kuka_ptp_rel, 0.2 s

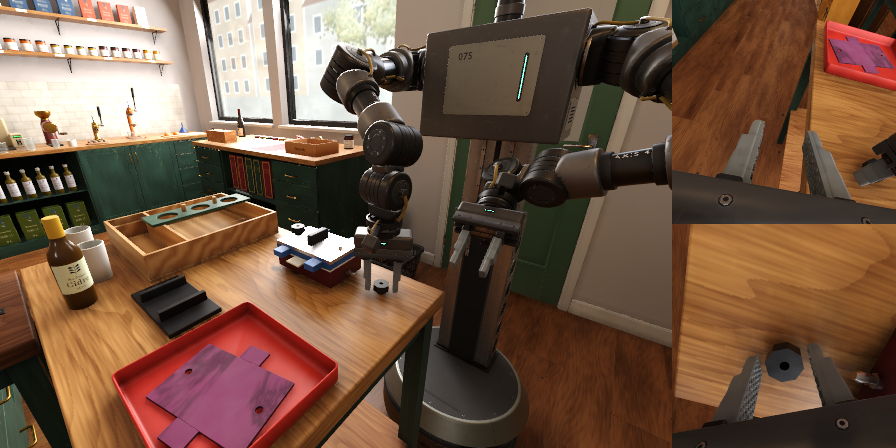R joints 89 -6 -126 70 -55 11 -42, 546 -19 19, 0 0 -100, 52 -85 0, 46. L joints 68 30 -113 125 -2 -95 -68, 513 137 110, 84 3 -54, 3 -100 0, 38. Torso joints 870. Camera 1011 280 382, -68 -62 -38, -67 74 -2

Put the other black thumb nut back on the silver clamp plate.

R: PTP_REL {A1 -0.12, A2 -0.09, A3 -0.09, A4 -0.33, A5 0.06, A6 0.12, A7 -0.16}
L: PTP_REL {A1 -0.05, A2 0.02, A3 0.08, A4 -0.08, A5 0.05, A6 0.09, A7 -0.13}
